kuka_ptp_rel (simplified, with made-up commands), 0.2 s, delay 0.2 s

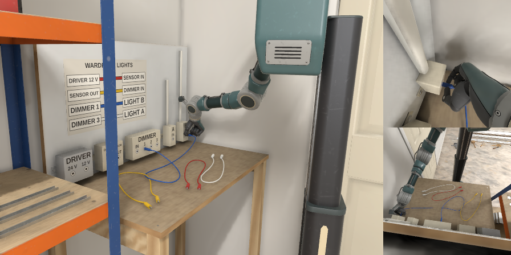R joints 18 37 4 52 3 -57 108, 509 -621 41, 47 0 -88, -33 -93 -17, 2, tips 15 35 106, 18 59 108, 6 45 62, -10 43 56, -22 41 51. Torso joints 915. Base. Camera 19 924 442, 28 -94 -21, -96 -29 2

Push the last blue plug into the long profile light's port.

PTP_REL {A1 -5.06, A2 1.84, A3 1.18, A4 7.62, A5 2.42, A6 -3.81, A7 1.06}
GRIP(12.7)
SET_index({index_x -0.5, index_y 1.4, index_z 0.2})
SET_middle({middle_x 0.0, middle_y -0.7, middle_z 4.7})
SET_ring({ring_x 0.0, ring_y -0.4, ring_z 3.1})
SET_little({little_x 0.5, little_y -0.6, little_z 3.1})
